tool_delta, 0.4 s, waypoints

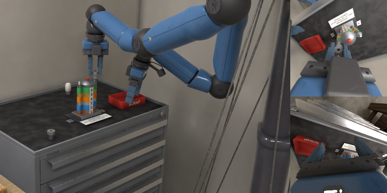R -11 607 1648, -19 98 3, -22 -1 -98, 94. L -162 525 1674, 0 100 0, -98 0 -21, 26. Base. Camera 705, 2 35 94, 100 -6 0

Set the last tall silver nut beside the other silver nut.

R500500500 L512503480500500512489 B500500500
